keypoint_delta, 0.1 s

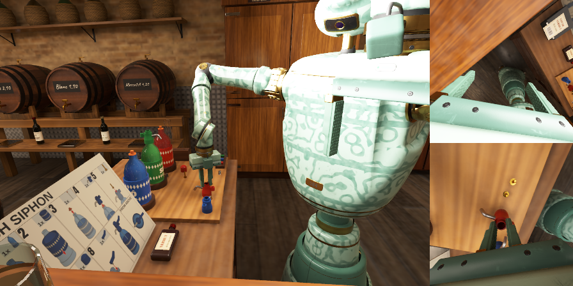R -50 457 859, 0 100 0, 94 0 34, 20. L 191 122 273, 0 100 0, -56 0 83, 110. Base. Camera 531, -1 33 95, 100 4 0

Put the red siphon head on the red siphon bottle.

R500494500519501507482501493 L500500500
